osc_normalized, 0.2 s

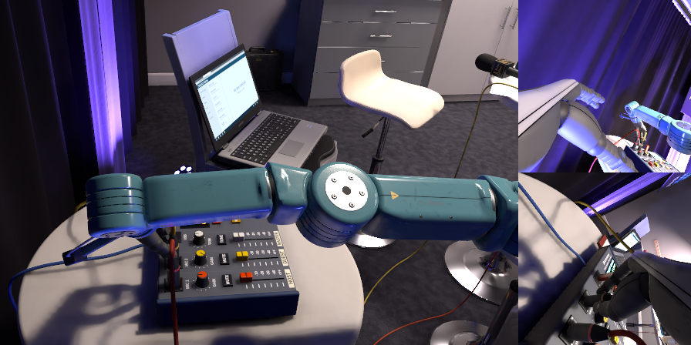R 577 -465 1003, -40 -1 -92, -16 -98 8, 4, tips 11 33 124, 17 59 127, 7 45 63. L 408 75 1128, 0 -99 -13, -91 6 -40, 96, tips 15 12 123, 21 -106 124, 4 -106 125. Camera 688 124 1533, -34 -77 -54, -93 36 8

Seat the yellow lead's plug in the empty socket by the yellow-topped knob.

[-0.002, -0.001, 0.000, 0.049, -0.012, 0.011, 0.89, -0.007, -0.091, 0.022, -0.020, 0.139, 0.029, 0.000, -0.013, 0.041, 0.000, 0.000, 0.000, 0.000, 0.000, 0.000, -1.00, 0.000, 0.000, 0.000, 0.000, 0.000, 0.000, 0.000, 0.000, 0.000]
